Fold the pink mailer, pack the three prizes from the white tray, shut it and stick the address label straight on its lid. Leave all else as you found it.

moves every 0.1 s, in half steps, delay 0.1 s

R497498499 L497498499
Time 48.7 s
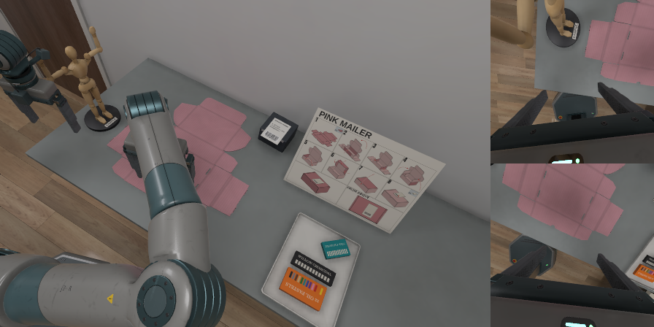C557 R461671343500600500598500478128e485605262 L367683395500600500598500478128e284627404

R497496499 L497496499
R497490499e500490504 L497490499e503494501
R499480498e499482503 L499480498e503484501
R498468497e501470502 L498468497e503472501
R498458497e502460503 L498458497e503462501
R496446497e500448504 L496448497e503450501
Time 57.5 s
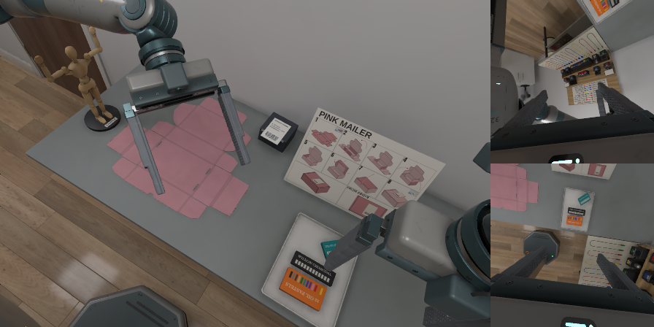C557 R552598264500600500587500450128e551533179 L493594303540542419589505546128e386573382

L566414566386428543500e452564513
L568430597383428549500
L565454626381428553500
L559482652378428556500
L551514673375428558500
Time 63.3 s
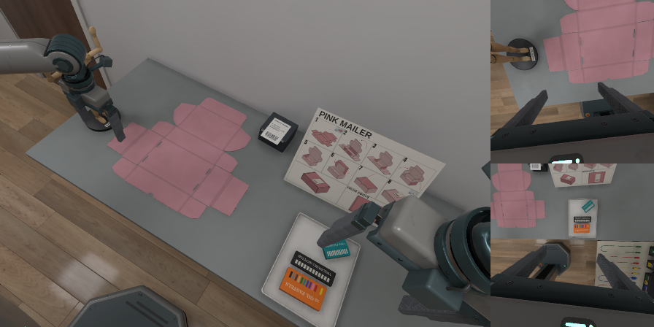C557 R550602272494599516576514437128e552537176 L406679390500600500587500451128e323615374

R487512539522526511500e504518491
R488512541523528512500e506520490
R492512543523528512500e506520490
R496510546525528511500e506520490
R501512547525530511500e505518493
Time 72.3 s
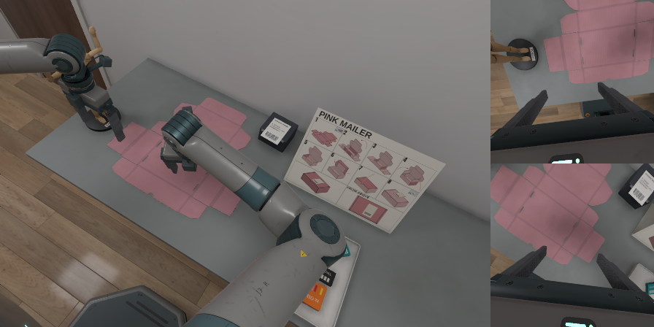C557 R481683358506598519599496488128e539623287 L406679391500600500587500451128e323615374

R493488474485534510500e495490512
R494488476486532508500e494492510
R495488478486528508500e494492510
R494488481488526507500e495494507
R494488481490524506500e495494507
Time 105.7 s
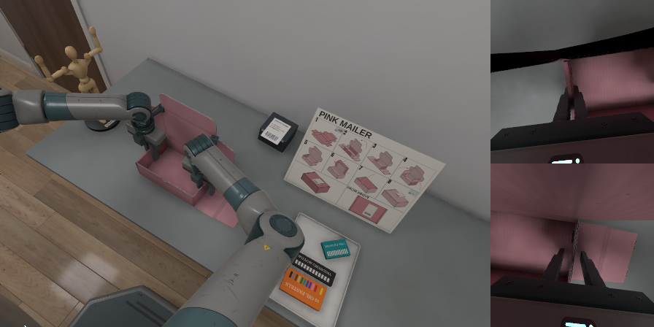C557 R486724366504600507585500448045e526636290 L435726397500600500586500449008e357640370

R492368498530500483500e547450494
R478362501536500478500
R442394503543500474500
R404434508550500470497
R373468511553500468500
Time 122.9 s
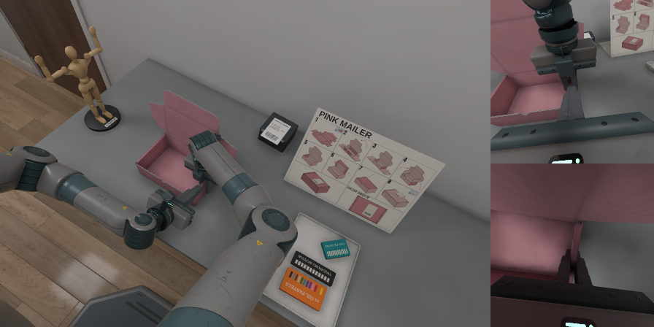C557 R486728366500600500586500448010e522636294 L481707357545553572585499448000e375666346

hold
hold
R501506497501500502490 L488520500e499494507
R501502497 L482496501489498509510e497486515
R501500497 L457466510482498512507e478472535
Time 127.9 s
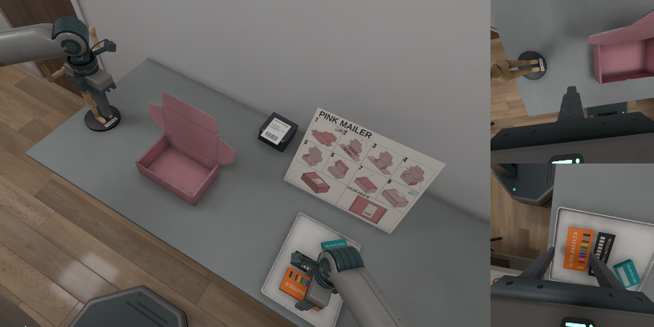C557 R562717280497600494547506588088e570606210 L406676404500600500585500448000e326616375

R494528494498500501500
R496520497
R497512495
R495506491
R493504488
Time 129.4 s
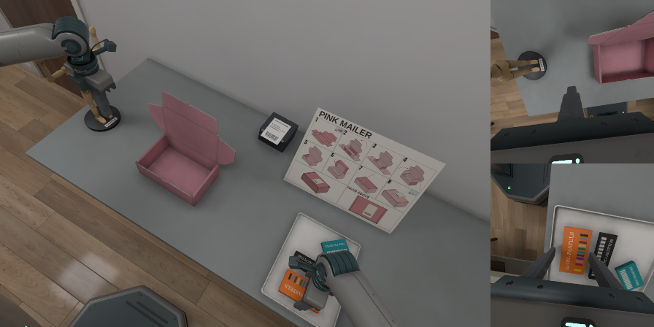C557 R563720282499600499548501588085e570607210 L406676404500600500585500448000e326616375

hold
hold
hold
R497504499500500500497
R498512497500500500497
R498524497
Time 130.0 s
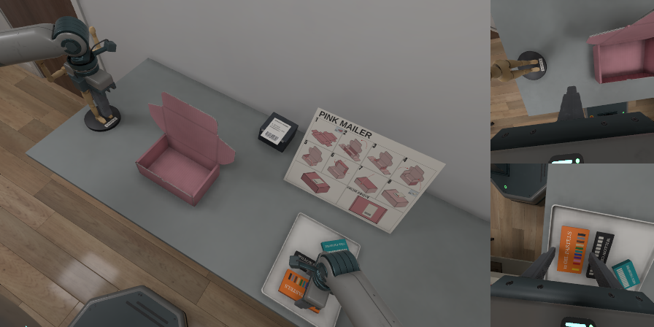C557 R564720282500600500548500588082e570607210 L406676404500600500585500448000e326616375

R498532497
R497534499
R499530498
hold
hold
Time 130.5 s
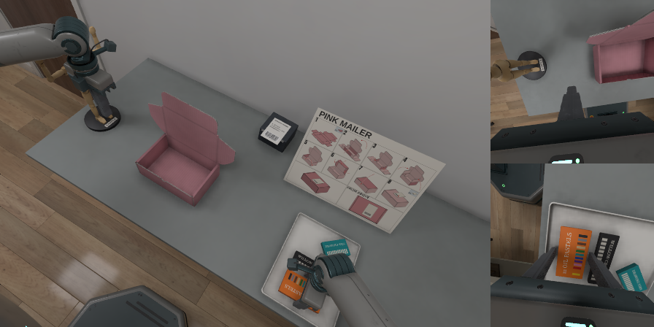C557 R564726282499600500548501588082e569610212 L406677404500600500585500448000e326616375

hold
R497500499
R497500499500500500460
R497498499500500500460
R499498498500500500460
R499498498500500500490
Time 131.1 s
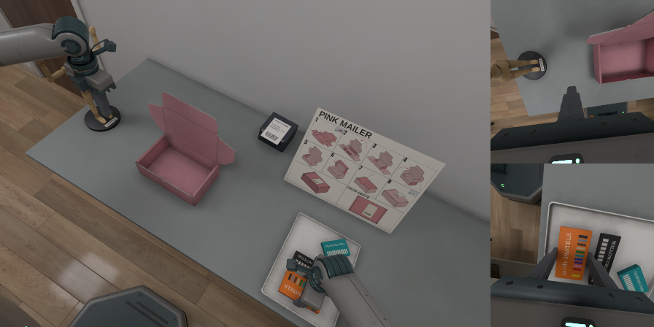C557 R563727282500600500548500588071e569611213 L406676404500600500585500448000e326616375

R499496498500500500490
R500494500500500500490
R500488500
R498478501
R497458499
R497430499
R499424498
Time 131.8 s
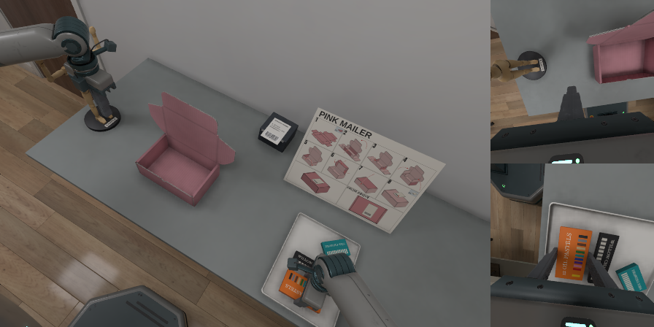C557 R563724282499600500548501588071e570608211 L406677404500600500585500448000e326616375

R499442498
hold
hold
hold
hold
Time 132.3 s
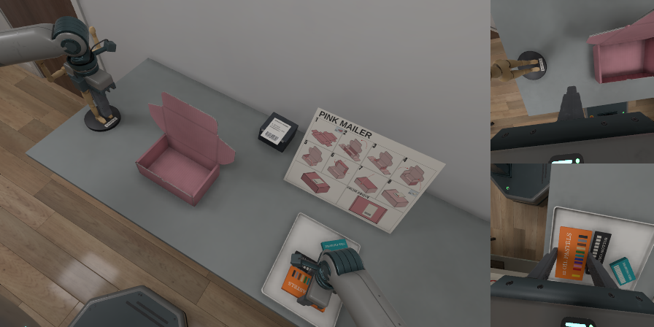C557 R563715282499600500548501588071e570605209 L406676404500600500585500448000e326616375

hold
R480480513
R461464533e504492532
R434440562501502497500
R412428581
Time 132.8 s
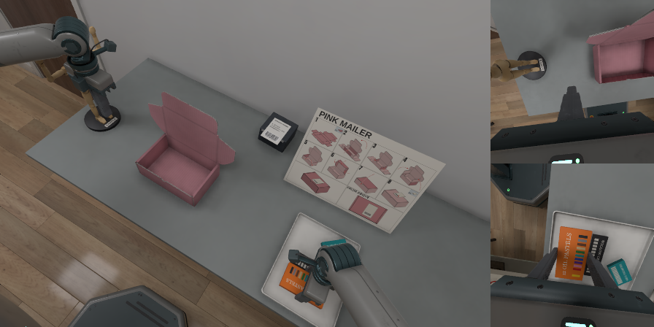C557 R560712285499600500548501588071e570605210 L406676404500600500585500448000e326616375

R394426598500502500500
R385438605
R377458612498502501500
R373476614500502500500e477524648
R370488616e466528654
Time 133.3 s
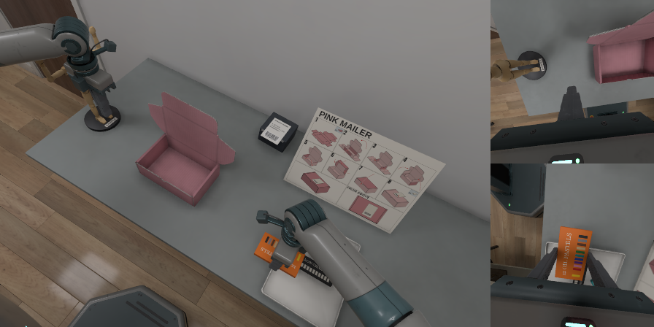C557 R537701307500600499549501587071e569607233 L406677404500600500585500448000e326616375

R370494616e456528655
R370494616500502500500e446530654
R368496617503502501500e436528652 L498498497
R370496616
R368496617503502501500
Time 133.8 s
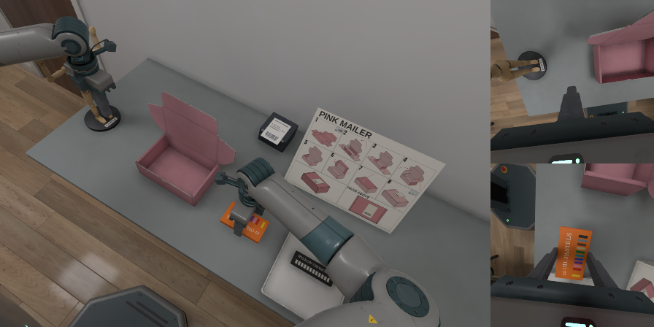C557 R515700328500600499550501586071e562611257 L406677404500600500585500448000e326616374

R369496614
R369496614
R369498614e388516636
R369496614e383510627
R369496614502502499500e373508621
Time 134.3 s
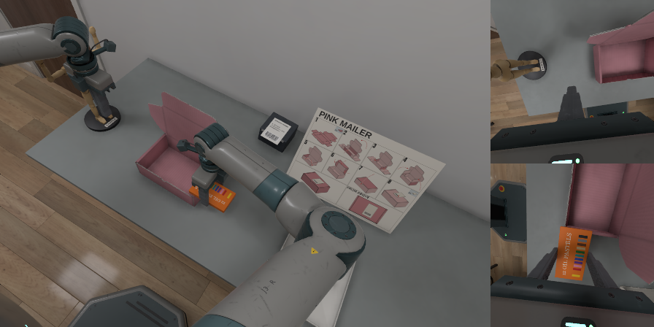C557 R487700354500600499551501586071e540616289 L406677404500600500585500448000e326616374

R371498613e363508615
R372506612
R385522605
R417556578
R455590546
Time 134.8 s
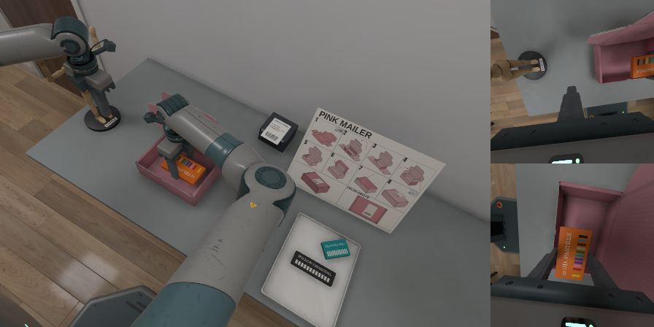C557 R463704375500600499552501586071e513619309 L406677404500600500585500448000e326616374

R484600520
R498594505
R503578498
R503566496e470532499
R503554496
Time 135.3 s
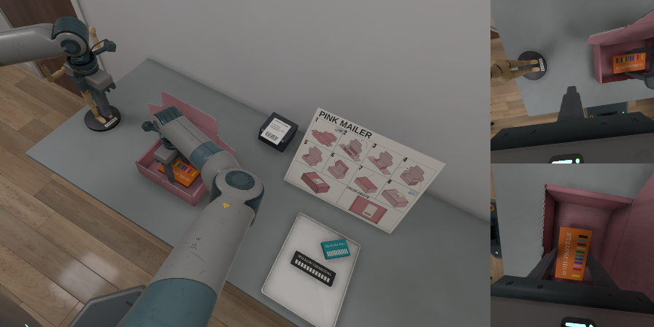C557 R461721378500600499552501586071e504628309 L406677404500600500585500448000e326616374

R501544497
R501528497
hold
hold
hold
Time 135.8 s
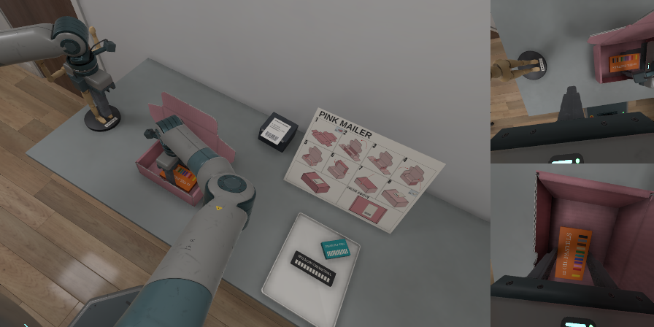C557 R461727378500600500552500586071e502631308 L406677404500600500585500448000e326616374

hold
hold
hold
R503496496
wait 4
R501498497500500500512
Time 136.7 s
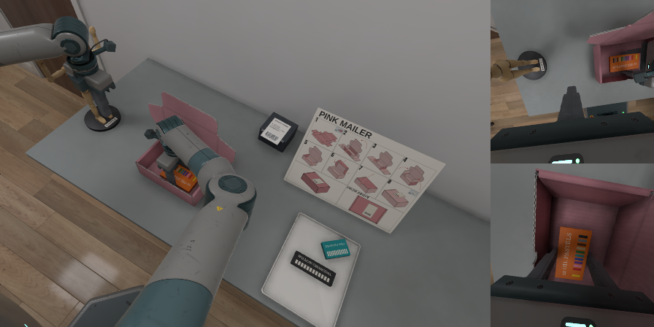C557 R461727378500600500552500586071e502631308 L406677404500600500585500448000e326616374

hold
hold
hold
R501494497
R501486497
R501452497
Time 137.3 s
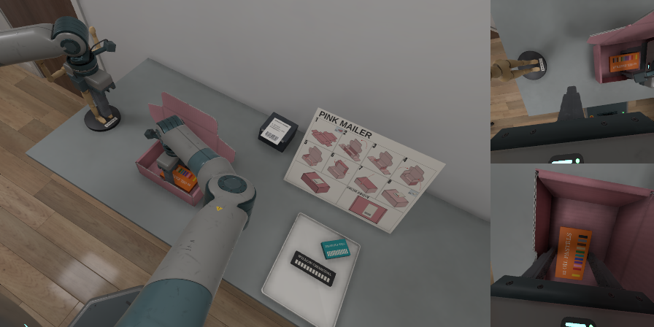C557 R461727378500600500552500586083e502631308 L406677404500600500585500448000e326616374

R501402497
R510364490e557430507
R530350476e577420498
R562372452
R599416427
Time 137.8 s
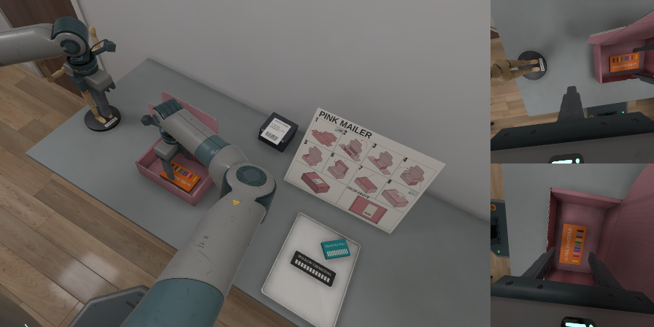C557 R464707376500600501552499586083e511622309 L406677404500600500585500448000e326616374

R628460406
R646486396
R650498391498500501497e626488393
R650500391e619484386
R649502390
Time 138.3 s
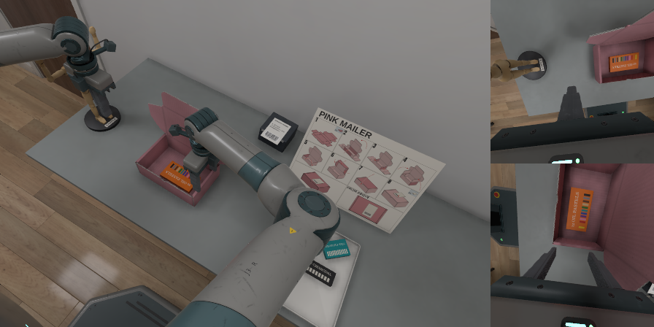C557 R489700359500600501552499586080e536616294 L406677404500600500585500448000e326616374

R651502389
R651502389498498501496
R652502390
R650502391e572476371
R648504392e563474371
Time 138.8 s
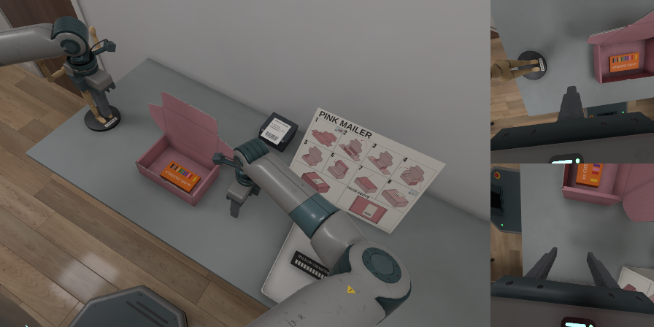C557 R518700338500600500551500586076e556613268 L406677404500600500585500448000e326616374

R648506392499500498496e554474374
R648512392e545478375
R648520392 L499498498
R647528393
R642532398500498500500
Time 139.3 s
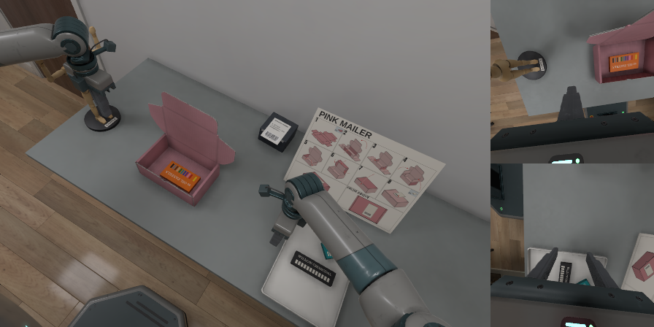C557 R550704316500600500551500586072e568608237 L406677404500600500585500448000e326616374

R633532406
R616530417500498500497
R595524431
R566516450e503494469
R538508470
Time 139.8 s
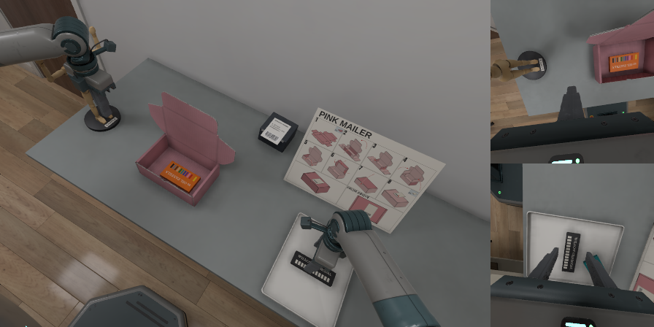C557 R572710300499600500550501587069e570607223 L406676404500600500585500448000e326616374

R519502485
hold
hold
hold
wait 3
R496498500
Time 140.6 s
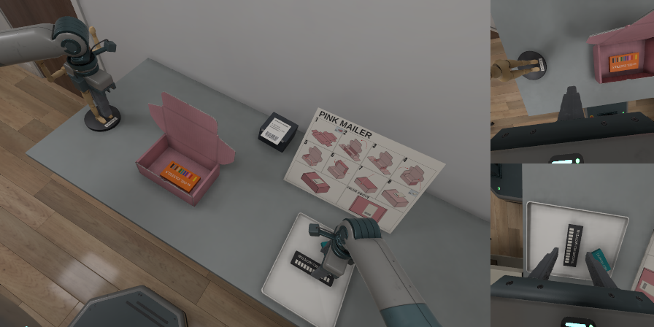C557 R575710299500600500550500587069e570606221 L406677404500600500585500448000e326616374

hold
hold
hold
hold
R497522499500500500492
R498546501
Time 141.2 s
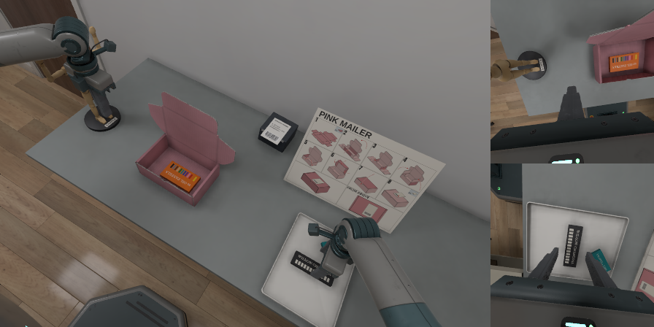C557 R574711299500600500550500587064e570606222 L406677404500600500585500448000e326616374

R498562501
R498564501
R499558498
R497550499
R496542497
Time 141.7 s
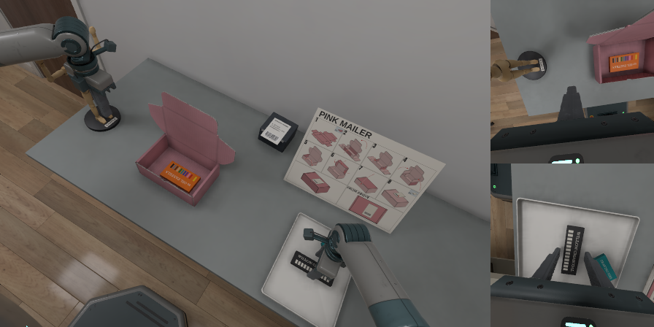C557 R574722299499600499550501587061e569611225 L406677404500600500585500448000e326616374

R499532498
R497520499
hold
hold
hold
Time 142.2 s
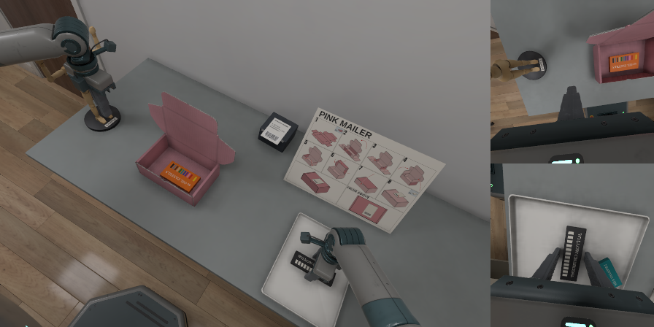C557 R574727299499600500550501587061e568615227 L406677404500600500585500448000e326616374

R499498498500500500460
R499498498500500500460
R499498498500500500460
R499498498500500500490
R499498498500500500490
R499496498500500500490
R499492498
R499484498
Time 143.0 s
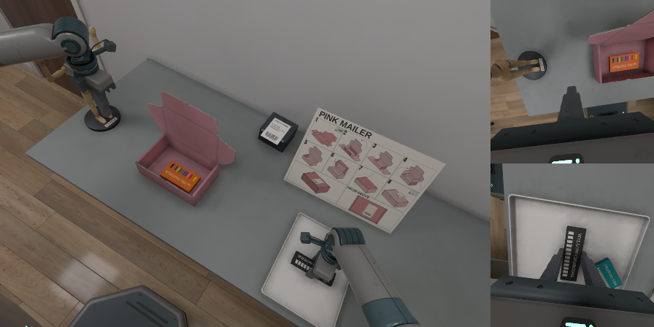C557 R574727299499600499550501587043e568615227 L406677404500600500585500448000e326616374

R500470500
R499444498
R497422499e511460487
R497432499
hold
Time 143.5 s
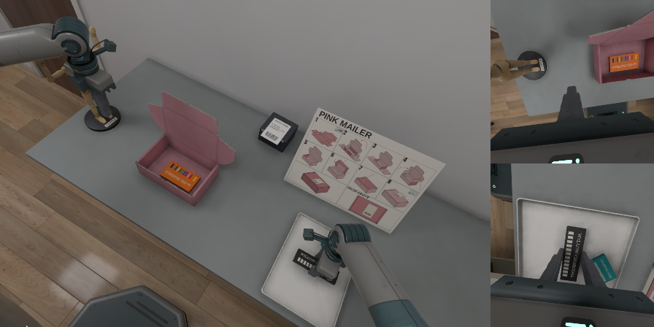C557 R574719299500600500550500587043e569612224 L406676404500600500585500448000e326616374

R496482497
hold
R499496498
hold
R496494500
R479482512
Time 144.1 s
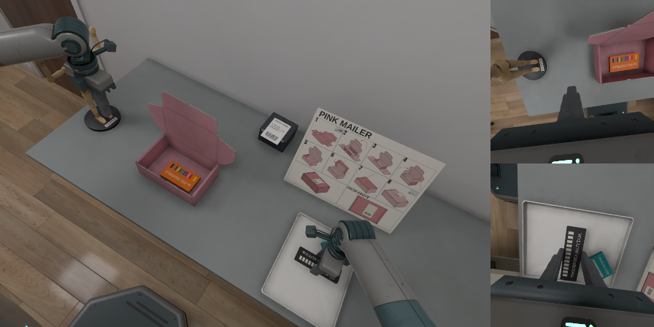C557 R574715299499600500550501587043e570608223 L406677404500600500585500448000e326616374

R458464528
R430444548
R406428566500502500500
R388428578
R376438585e490496588
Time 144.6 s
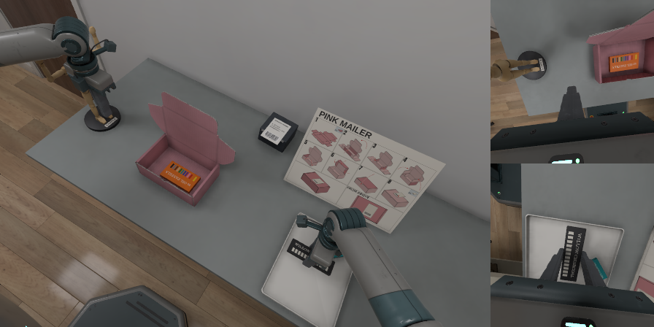C557 R563707307500600500550500586043e570607229 L406677404500600500585500448000e326616374

R367458590e482504604
R363474592e474510618
R362486593500500500500
R360492594
R359496592
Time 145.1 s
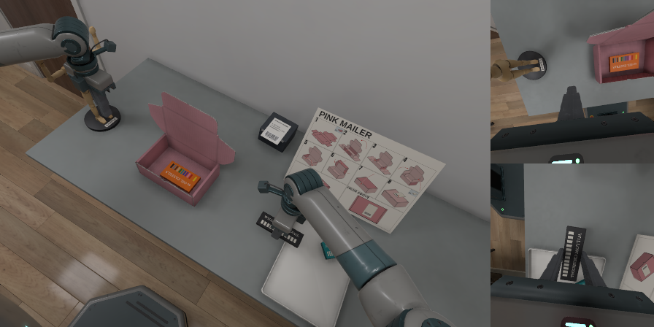C557 R541700323500600499551501586043e567608246 L406677404500600500585500448000e326616374

R359498592
R361498591e433522626
R360498589e424520627
R360498589502502499500e417516626
R358498590
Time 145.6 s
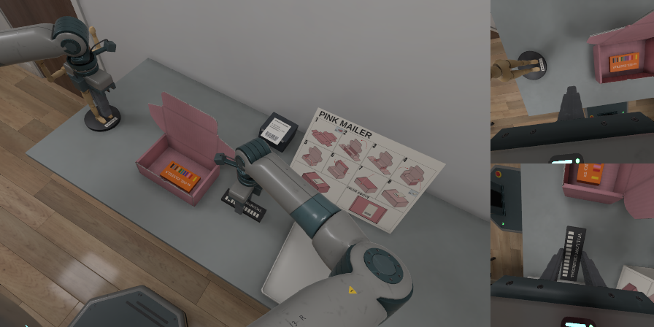C557 R514700342500600499551501586043e555613270 L406677404500600500585500448000e326616374

R358498590
R358496590
R359496588
R359498588e378510602
R359498588e369508598
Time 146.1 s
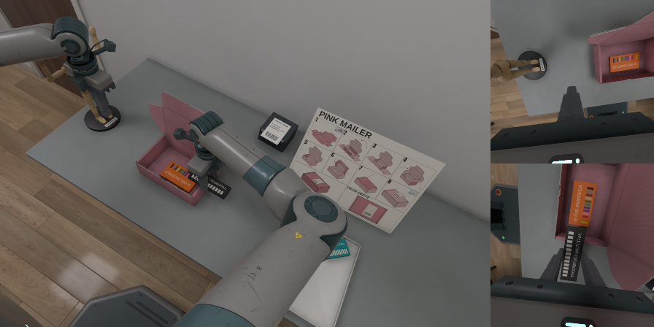C557 R483700361500600499552501586043e531616297 L406677404500600500585500448000e326616374

R365506586e364508589
R395536570
R431568550
R466584526
R490584510
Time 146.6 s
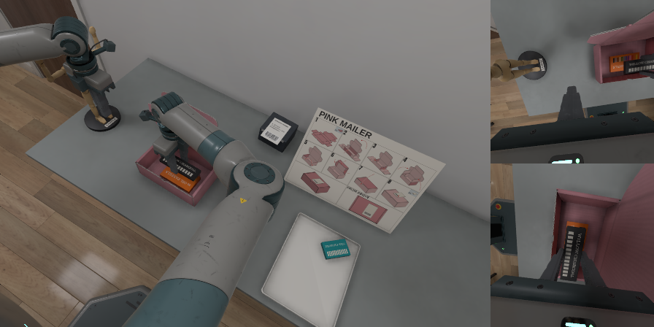C557 R461707376500600499552501586043e509621310 L405677404500600500585500448000e326616374

R498574501
R502564499
R501552497
R501544497
R503528496
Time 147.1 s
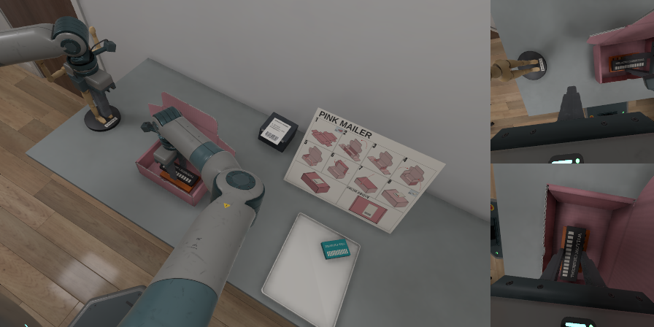C557 R461720377500600500552500586043e505628308 L406677404500600500585500448000e326616374

R503514496
hold
hold
hold
hold
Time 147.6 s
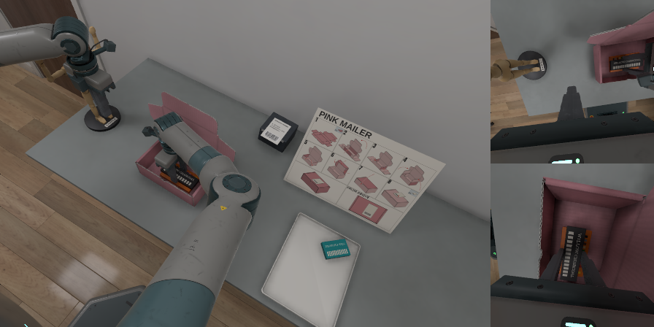C557 R461723377500600500552500586043e504630308 L406677404500600500585500448000e326616374

hold
hold
R503498496
hold
hold
R503498496500500500513
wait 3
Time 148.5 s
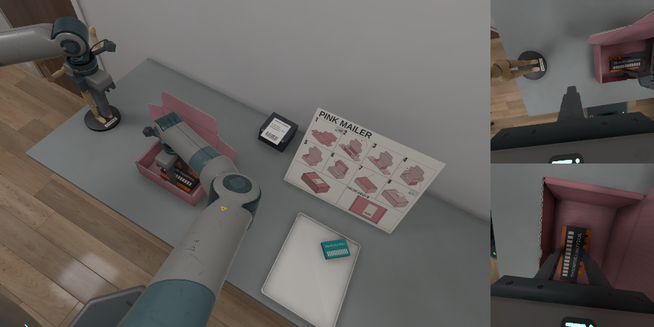C557 R461723377500600500552500586056e504630308 L406677404500600500585500448000e326616374

R501492497
R501486497
R501454497e512470509
R501406497
R517374489
R544368471500498500500
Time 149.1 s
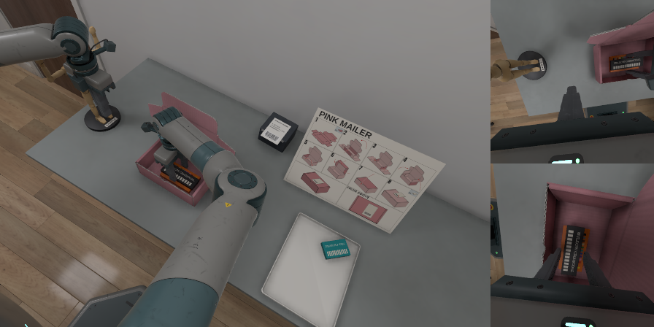C557 R461715377500600500552500586056e507626309 L406677404500600500585500448000e326616374

R582394450498496501500
R614432430498494501500
R637466417498492501503e625474421
R649486410498492501500e625480408
R651492409498492501500
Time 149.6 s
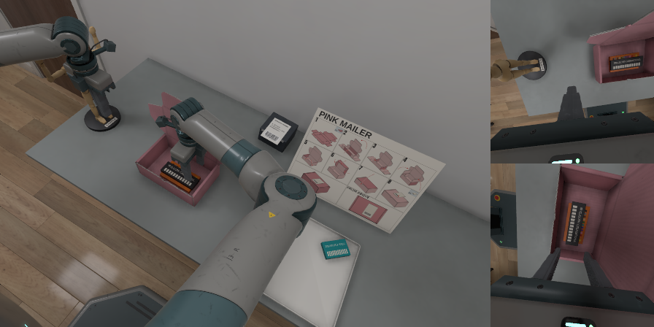C557 R479699367500600500549500587059e527616301 L406677404500600500585500448000e326616374

R652494407498492501500
R653496408498490501500
R655496412500486500500
R657500415500482500506e583478390
R659500419500478500500e573474393
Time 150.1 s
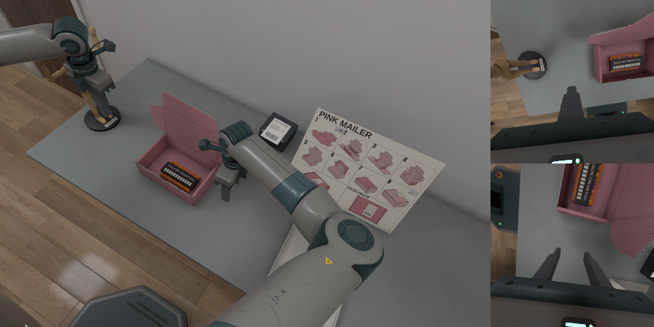C557 R509699350500600500542500591059e549613280 L406677404500600500585500448000e326616374

R661502424499474498504
R662504429499470498500
R661504431499468498504
R662506433500466500500
R665506434500466500504
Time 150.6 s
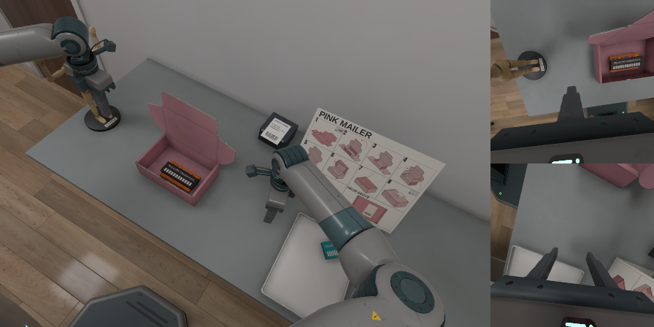C557 R541700336500600500525500597073e562608259 L406677404500600500585500448000e326616374

R665508434500466500500e525488434
R663514435500466500500e519488444
R661522436500466500500
R655532437501466497500
R643538441501468497500
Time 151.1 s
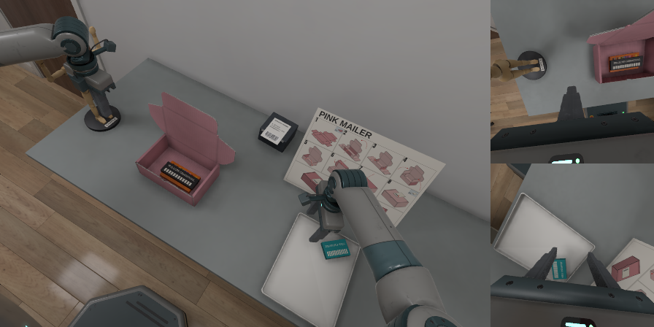C557 R576703322499600500500500600077e568606242 L406677404500600500585500448000e326616374

R623538450501474497503
R600534458501478497500
R570524470
R542514481501490497500
hold
